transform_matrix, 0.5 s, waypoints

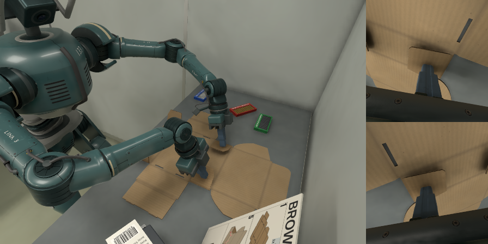R 585 -5 27, 36 20 -91, 12 96 26, 0. L 607 164 28, 31 -27 -91, 12 96 -25, 0. Base. Camera 682 -477 596, -28 75 -60, 93 37 3
right matrix: -0.925 0.117 0.362 0.585 0.200 0.959 0.202 -0.005 -0.324 0.260 -0.910 0.027; gripper: 0.000
left matrix: -0.944 0.118 0.309 0.607 0.031 0.962 -0.273 0.164 -0.329 -0.248 -0.911 0.028; gripper: 0.000
base: 0.000 0.000 0.000

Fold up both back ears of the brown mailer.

right matrix: -0.932 0.116 0.342 0.511 0.140 0.989 0.045 0.003 -0.333 0.090 -0.938 0.062
left matrix: -0.937 0.122 0.328 0.534 0.090 0.990 -0.112 0.172 -0.338 -0.076 -0.938 0.063
